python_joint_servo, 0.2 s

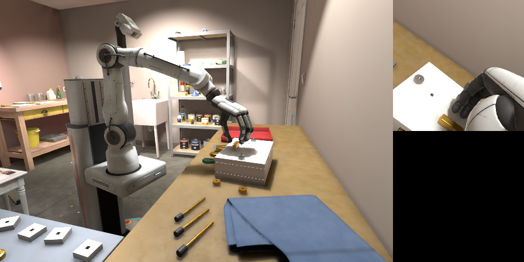R joints -21 -7 117 -22 34 10, 576 194 125, 8 1 -100, 98 20 8, 34, tips 21 39 176, 30 94 178, 6 94 177, -18 95 173, -39 98 155. Torso joints 375. Base. Camera 931 -650 385, -54 81 -24, 84 55 -2
arm.servo_j([-0.370, -0.117, 2.045, -0.391, 0.589, 0.182])
arm.gripper.move(0.034)
arm.move_thumb(0.021, 0.039, 0.176)
arm.move_index(0.030, 0.094, 0.178)
arm.move_middle(0.006, 0.094, 0.177)
arm.move_ring(-0.018, 0.095, 0.173)
arm.move_little(-0.039, 0.098, 0.155)
torso.move(0.375)
base.move(0.000, 0.000, 0.000)

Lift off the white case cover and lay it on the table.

arm.servo_j([-0.369, -0.107, 2.070, -0.395, 0.547, 0.210])
